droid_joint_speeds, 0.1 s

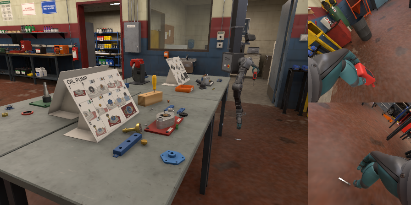R joints -28 17 -26 57 -20 -51 161, 3 -355 179, 5 11 -99, -40 -91 -12, 36, tips 15 21 125, 21 72 126, 4 72 125, -12 73 122. L joints 40 59 -35 124 59 -77 24, 500 221 804, 0 0 -100, -91 42 0, 36, tips 15 -21 124, 22 -71 125, 4 -72 125, -12 -65 122. Torso joints 135. Base. Camera -1407 -2591 1237, 12 95 -29, 99 -12 1

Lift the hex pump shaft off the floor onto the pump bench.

[0.01, 0.01, -0.03, -0.01, 0.01, 0.00, 0.02, 0.63, 0.000, 0.000, 0.000, 0.000, 0.000, 0.000, 0.000, 0.000, 0.000, 0.000, 0.000, 0.000, 0.01, -0.02, -0.01, -0.01, -0.01, -0.01, 0.00, 0.78, 0.000, 0.000, 0.000, 0.000, 0.000, 0.000, 0.000, 0.000, 0.000, 0.000, 0.000, 0.000, -0.087, 0.000, 0.000, 0.00]
